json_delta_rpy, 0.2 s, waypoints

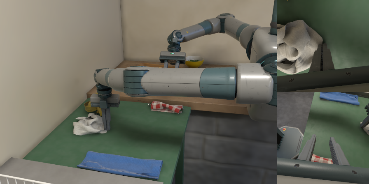R 480 -230 178, 0 71 -71, 100 0 0, 40. L 740 -14 13, 2 1 -100, -99 -17 -2, 3. Base. Camera 241 1066 694, 27 -88 -39, -96 -28 -4

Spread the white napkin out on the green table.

{"right": {"position": {"x": -0.2, "y": -0.1, "z": 0.7}, "rotation": {"roll": 0.8, "pitch": 0.2, "yaw": 0.0}}, "left": {"position": {"x": 1.4, "y": 0.3, "z": 15.6}, "rotation": {"roll": -0.1, "pitch": 0.2, "yaw": 0.0}, "grip": 0.03}, "base": {"forward": 0.1, "left": -0.2, "turn_left": 0.0}}
